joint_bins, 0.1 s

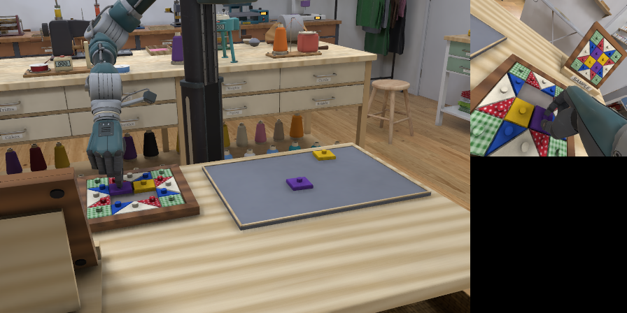R joints -43 30 41 93 43 -38 11, 216 -591 42, 3 1 -100, 75 -66 2, 1, tips 15 35 124, 16 57 125, 7 45 63, -10 43 56, -22 42 51. Torso joints 826. Base. Camera 1032 -1111 458, -62 70 -36, 76 66 -2

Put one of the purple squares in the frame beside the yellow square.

129 128 127 126 128 129 127 0 128 128 128 128 128 128 128 128 128 128 128 128 128 128 128 128 128 128 128
